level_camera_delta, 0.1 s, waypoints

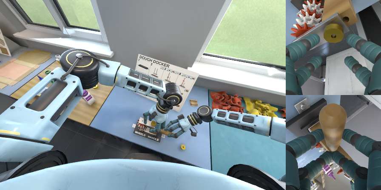R 148 604 156, -79 57 -24, -25 -64 -73, 20, tips 19 -18 130, 19 18 131, -19 4 131, -19 -8 131. L 43 511 166, -29 93 -21, 59 0 -81, 36, tips 19 26 131, 19 -26 131, -19 -25 131, -19 25 131. Base. Camera 704, 0 83 56, 100 0 0

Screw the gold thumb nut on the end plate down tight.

R500500500501500500486t500508497i501486495m500487494r500512494 L510499494500404500499t500501500i500499500m500500500r500500500 B500500500
